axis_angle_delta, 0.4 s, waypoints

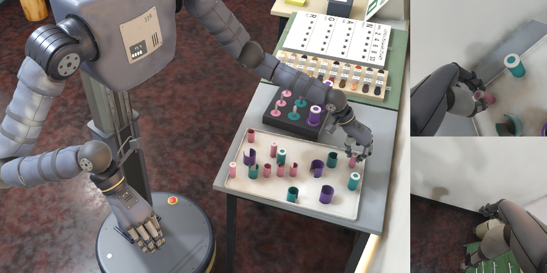R 405 -304 283, 0 0 -100, 100 0 0, 96, tips 15 -12 123, 21 106 124, 4 106 125, -13 107 122, -28 104 102. L 605 434 60, 0 0 -100, -97 -26 0, 15, tips 15 -31 126, 24 -62 126, 7 -61 126, -10 -41 66, -21 -40 59. Base. Camera 946 -647 1234, -48 50 -72, 74 67 -3

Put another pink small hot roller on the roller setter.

right position: 0.0 0.0 0.0
left position: -0.1 0.0 1.4; rotation: 0.29 -0.20 -0.94 0.1; gripper: 0.0; thumb: 0.1 -1.3 -0.4; index: -0.1 0.5 -0.2; middle: -0.1 0.5 -0.3; ring: 0.0 0.0 -0.3; little: 0.0 0.0 -0.2
base: 0.0 0.0 0.0
